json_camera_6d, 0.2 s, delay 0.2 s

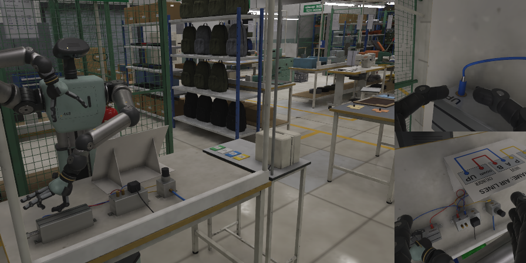R -598 -94 1503, 32 84 44, 81 -49 34, 126, tips 0 -75 145, 23 74 147, 0 74 147, -23 74 147. L -610 319 1306, -53 85 2, 62 37 70, 28, tips 0 25 130, 23 -97 134, 0 -21 131, -23 -94 135. Base. Camera 754, -2 -96 -29
{"right": {"position": [-0.598, -0.094, 1.503], "rotation": [-0.495, -0.244, 0.834, 0.806, -0.487, 0.337], "gripper": 0.126, "thumb": [0.000, -0.075, 0.145], "index": [0.023, 0.074, 0.147], "middle": [0.000, 0.074, 0.147], "ring": [-0.023, 0.074, 0.147]}, "left": {"position": [-0.610, 0.319, 1.306], "rotation": [-0.583, -0.383, 0.716, 0.616, 0.367, 0.697], "gripper": 0.028, "thumb": [0.000, 0.025, 0.130], "index": [0.023, -0.097, 0.134], "middle": [0.000, -0.021, 0.131], "ring": [-0.023, -0.094, 0.135]}, "base": [0.000, 0.000, 0.000]}

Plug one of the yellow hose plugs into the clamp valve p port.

{"right": {"position": [-0.598, -0.095, 1.503], "rotation": [-0.495, -0.243, 0.834, 0.806, -0.487, 0.337], "gripper": 0.126, "thumb": [0.000, -0.075, 0.145], "index": [0.023, 0.074, 0.147], "middle": [0.000, 0.074, 0.147], "ring": [-0.023, 0.074, 0.147]}, "left": {"position": [-0.534, 0.269, 1.353], "rotation": [-0.889, -0.252, 0.381, 0.307, 0.288, 0.907], "gripper": 0.027, "thumb": [0.000, 0.023, 0.129], "index": [0.023, -0.102, 0.130], "middle": [0.000, -0.022, 0.131], "ring": [-0.023, -0.102, 0.130]}, "base": [0.000, 0.000, 0.000]}
